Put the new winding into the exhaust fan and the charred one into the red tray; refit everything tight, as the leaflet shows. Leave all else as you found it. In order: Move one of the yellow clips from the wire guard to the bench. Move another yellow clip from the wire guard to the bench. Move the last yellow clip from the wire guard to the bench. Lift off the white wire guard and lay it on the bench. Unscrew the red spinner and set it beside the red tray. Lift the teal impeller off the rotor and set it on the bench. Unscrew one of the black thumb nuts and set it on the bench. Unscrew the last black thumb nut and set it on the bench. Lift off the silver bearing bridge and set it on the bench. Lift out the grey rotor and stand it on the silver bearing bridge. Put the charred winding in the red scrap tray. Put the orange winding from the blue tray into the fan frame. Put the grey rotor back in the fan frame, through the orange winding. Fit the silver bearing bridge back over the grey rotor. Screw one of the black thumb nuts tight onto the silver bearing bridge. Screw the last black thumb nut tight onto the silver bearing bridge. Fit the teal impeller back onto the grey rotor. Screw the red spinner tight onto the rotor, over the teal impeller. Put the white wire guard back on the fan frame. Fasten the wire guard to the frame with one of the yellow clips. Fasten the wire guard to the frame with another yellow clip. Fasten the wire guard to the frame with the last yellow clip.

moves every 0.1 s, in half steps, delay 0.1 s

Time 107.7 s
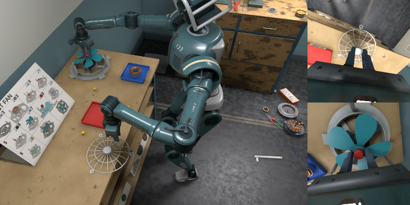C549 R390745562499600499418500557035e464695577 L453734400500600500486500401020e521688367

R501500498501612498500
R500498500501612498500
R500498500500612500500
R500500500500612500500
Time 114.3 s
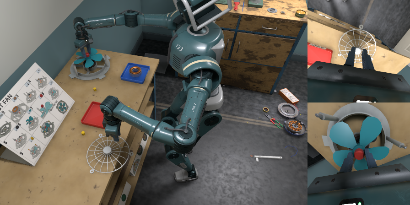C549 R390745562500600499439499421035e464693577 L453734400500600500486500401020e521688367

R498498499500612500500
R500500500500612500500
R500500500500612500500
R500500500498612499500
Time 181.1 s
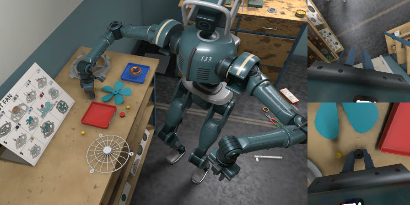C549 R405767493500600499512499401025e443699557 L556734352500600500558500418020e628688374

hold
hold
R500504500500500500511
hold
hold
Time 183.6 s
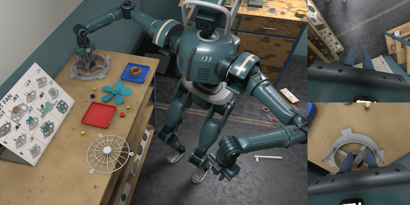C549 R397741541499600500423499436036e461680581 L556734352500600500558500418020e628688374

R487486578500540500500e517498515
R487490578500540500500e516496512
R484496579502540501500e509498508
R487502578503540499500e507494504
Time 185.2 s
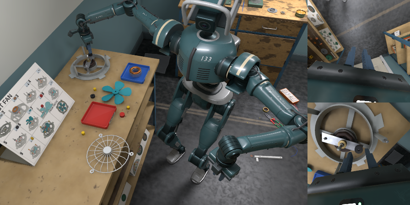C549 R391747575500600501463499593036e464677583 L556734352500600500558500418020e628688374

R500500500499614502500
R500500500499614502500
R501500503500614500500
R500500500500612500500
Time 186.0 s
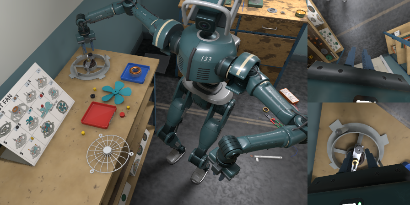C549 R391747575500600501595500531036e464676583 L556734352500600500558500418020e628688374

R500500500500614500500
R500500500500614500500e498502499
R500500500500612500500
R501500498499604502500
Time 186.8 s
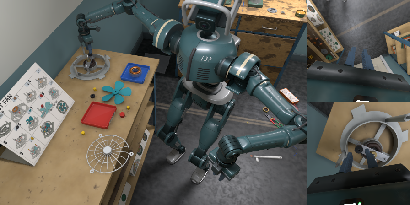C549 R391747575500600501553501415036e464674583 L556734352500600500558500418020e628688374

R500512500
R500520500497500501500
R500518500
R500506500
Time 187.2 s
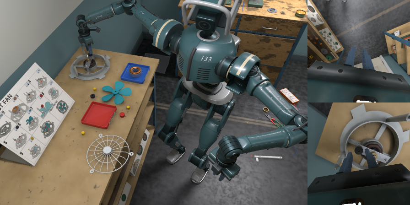C549 R391749575500600500553500415036e464675582 L556734352500600500558500418020e628688374

hold
hold
R500508500
R500516500
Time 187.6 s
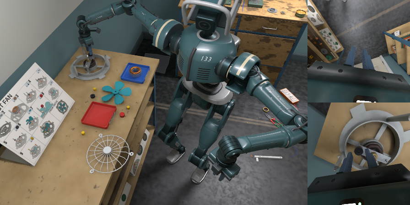C549 R391750575500600499553500415036e464675582 L556734352500600500558500418020e628688374

R498524499
R500522500
R500516500
R500508500
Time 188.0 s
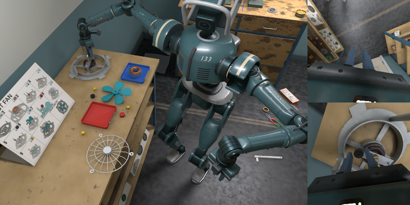C549 R391754575500600500553500415036e463676582 L556734352500600500558500418020e628688374

hold
hold
R500500500500500500464
hold
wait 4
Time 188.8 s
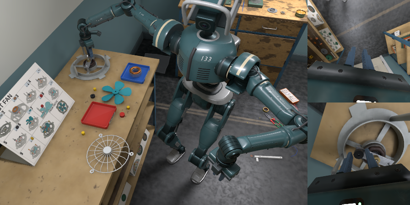C549 R391755575500600500553500415036e462676582 L556734352500600500558500418020e628688374

hold
hold
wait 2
R500500500500454500500
R500500500500406500500
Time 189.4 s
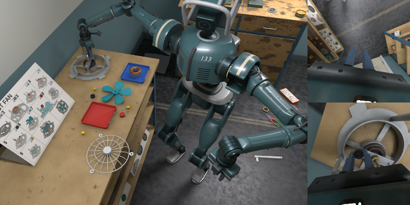C549 R391755575500600499553500415026e462676582 L556734352500600500558500418020e628688374

R500500500500384500500e501508503
R500500500500384500500
R500500500500384500500
R500500500500384500500
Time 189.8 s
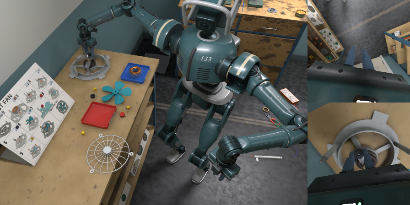C549 R391755575500600499596500473026e463677582 L556734352500600500558500418020e628688374

R500500500502384501500
R500500500502384501500
R500500500500382500500e502510504
R500500500500384500500
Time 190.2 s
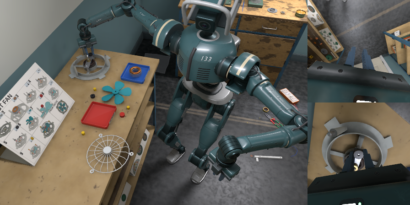C549 R391755575500600500585500553026e463677582 L556734352500600500558500418020e628688374

R500500500500384500500
R500500500500384500500
R500500500500382500500
R498500499500384500500
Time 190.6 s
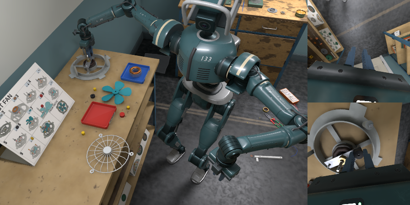C549 R391755575500600500518500598026e463679582 L556734352500600500558500418020e628688374

R498500499500384500500
R498500499500384500500
R500500500500382500500e502510504
R500500500500382500500
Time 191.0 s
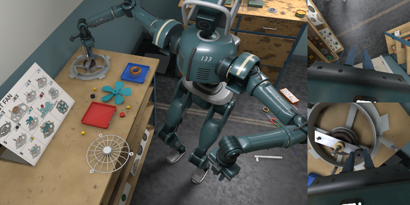C549 R391755575500600499439500579026e463679582 L556734352500600500558500418020e628688374

R498500499500384500500
R500500500500384500500
R500500500500384500500
R500500500500384500500
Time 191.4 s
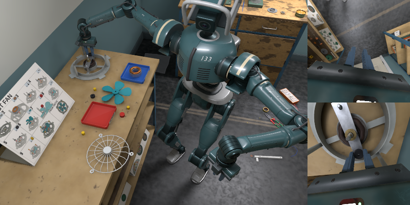C549 R391754575500600499400500508026e463680583 L556734352500600500558500418020e628688374

R500500500500384500500
R500500500500382500500
R500500500500382500500e503504502
R500500500500392500510
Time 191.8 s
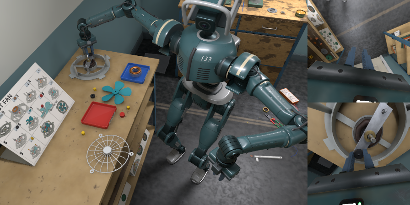C549 R391754575500600500427500431026e463680583 L556734352500600500558500418020e628688374

R500500500500430500508
hold
hold
R500500500500500500500
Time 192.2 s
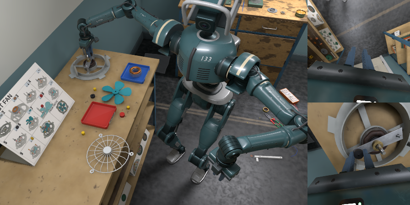C549 R391754575500600500471500404026e463680583 L556734352500600500558500418020e628688374

hold
hold
hold
R500500500500546500500
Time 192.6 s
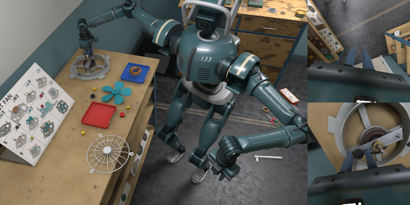C549 R391754575500600500472500404034e463680583 L556734352500600500558500418020e628688374

R500500500500594500500
R500500500500616500500e502502501
R500500500500616500500
R500500500499616502500
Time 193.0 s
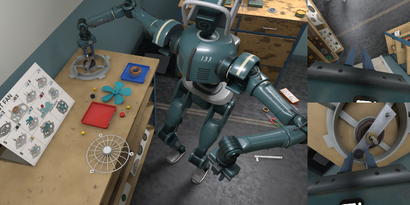C549 R391754575500600500420500439034e463680583 L556734352500600500558500418020e628689374

R500500500499616502500
R500500500500616500500
R498500499500616500500
R500500500500616500500e502500501
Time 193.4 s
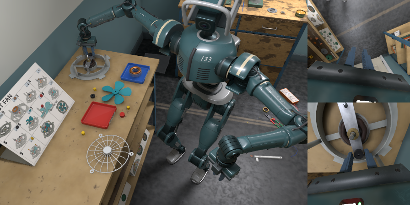C549 R391754575500600500402500518034e463679583 L556734352500600500558500418020e628689374

R500500500500616500500
R500500500498616499500
R500500500500616500500
R500500500500616500500
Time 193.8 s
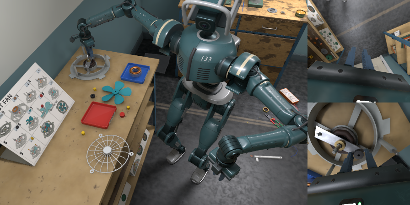C549 R391755575500600499447501585034e463679583 L556734352500600500558500418020e628688374

R500500500500616500500e502502501
R500500500500618500500
R500500500500616500500
R500500500500616500500
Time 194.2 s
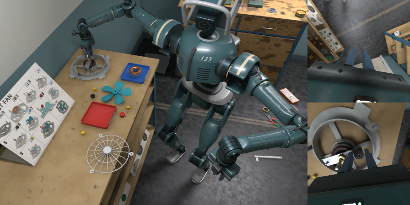C549 R391754575500600500528500596034e463679583 L556734352500600500558500418020e628689374

R500498500500616500500
R500500500500616500500
R500500500500616500500
R501500498500616500500e503502502
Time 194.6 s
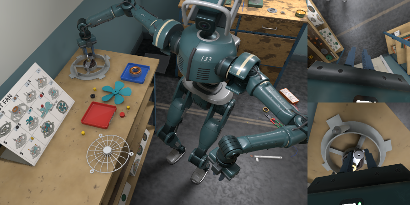C549 R391754575500600500590501544034e463677582 L556734352500600500558500418020e628689374

R500500500500618500500
R500500500500616500500
R500500500500616500500
R500500500500616500500
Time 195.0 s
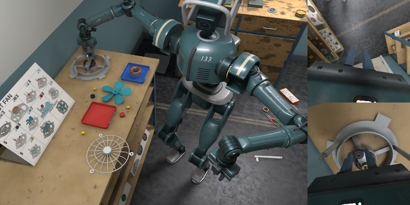C549 R391754575500600500593500463034e463677582 L556734352500600500558500418020e628688374

R500500500498608499500
R500500500500570500500
R500500500500528500500
hold
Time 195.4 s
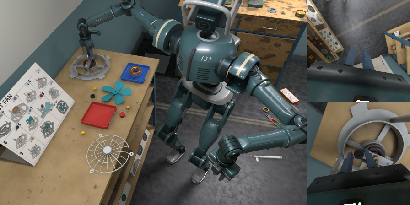C549 R391754575500600500554500416034e462676581 L556734352500600500558500418020e628688374

R500500500500500500466
hold
hold
hold
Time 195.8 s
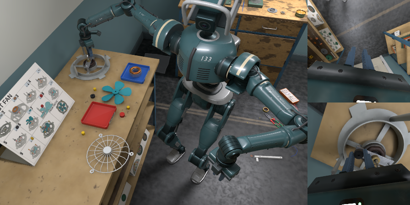C549 R391754575500600500553500415026e462676581 L556734352500600500558500418020e628688374

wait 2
R500500500500454500500
R500500500500406500500e502508504
R500500500500386500500
R500500500500384500500
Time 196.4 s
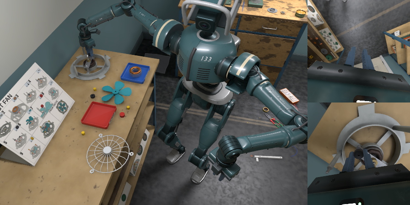C549 R391754575500600500577500436026e463677582 L556734352500600500558500418020e628688374

R500500500500384500500
R500500500500384500500
R500500500500384500500
R500500500500382500500
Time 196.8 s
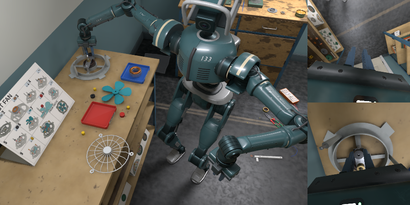C549 R391754575500600500599500514026e463677582 L556734352500600500558500418020e628688374

R500500500500382500500e502508504
R500500500500384500500
R500500500500384500500
R500500500500384500500
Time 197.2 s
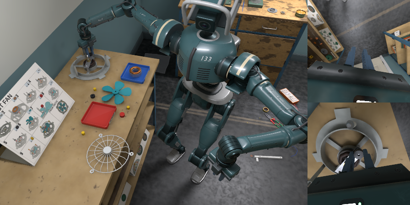C549 R391754575500600500556501583026e463678583 L556734352500600500558500418020e628688374

R500500500500384500500
R500500500500384500500
R500500500500384500500e501510503
R500500500500382500500
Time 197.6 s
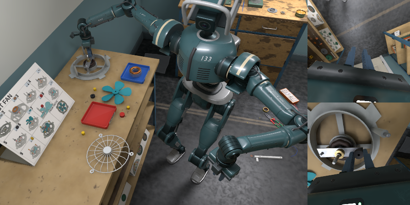C549 R391754575500600499476501597026e463678582 L556734352500600500558500418020e628688374

R500500500500382500500
R500500500500384500500
R500500500500384500500
R500500500500384500500
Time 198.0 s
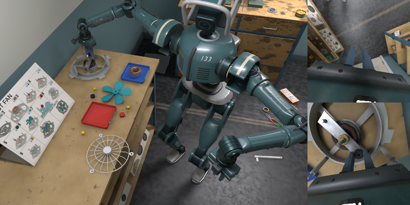C549 R391754575500600499412500547026e463679583 L556734352500600500558500418020e628688374

R500500500500384500500
R500500500499382502500
R500500500499382502500e502508504
R500500500500384500500
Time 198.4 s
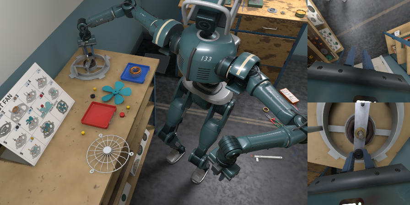C549 R391754575500600499406500467026e463679583 L556734352500600500558500418020e628688374

R500500500499384502500
R500500500499390502510
R500500500500430500508
hold
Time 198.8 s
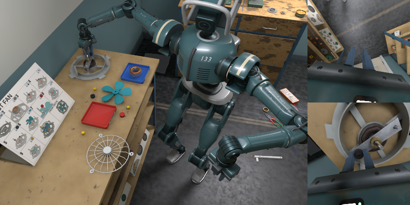C549 R391754575500600500460500408029e464680583 L556734352500600500558500418020e628689374

R498500499499496502500
hold
R500500500500500500500
hold
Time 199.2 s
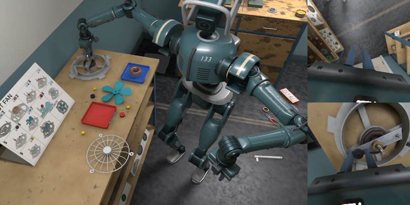C549 R391754575500600499472499404034e464680583 L556734352500600500558500418020e628689374

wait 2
R500500500500546500500
R500500500500594500500
R500500500500614500500
R500500500500616500500e503502502
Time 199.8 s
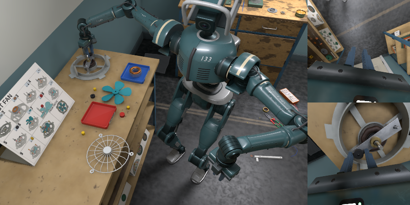C549 R391754575500600500443500418034e463680583 L556734352500600500558500418020e628689374

R500500500500616500500
R500500500499616502500
R500500500500616500500
R500498500498618499500
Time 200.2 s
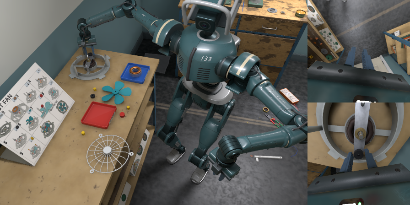C549 R391754575500600500401500487034e463680583 L556734352500600500558500418020e628688374

R500500500498618499500
R500500500500616500500e502500501
R500500500500616500500
R500500500500616500500
